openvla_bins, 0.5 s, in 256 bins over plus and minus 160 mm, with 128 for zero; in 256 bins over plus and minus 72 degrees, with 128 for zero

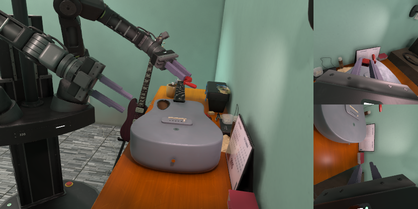R -89 -6 673, 84 53 8, 54 -83 -15, 30. L 110 -112 960, 65 63 -41, -68 26 -68, 26. Camera 1265, 4 -94 -34

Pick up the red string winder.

128 128 128 128 128 128 69 99 175 19 96 156 157 0
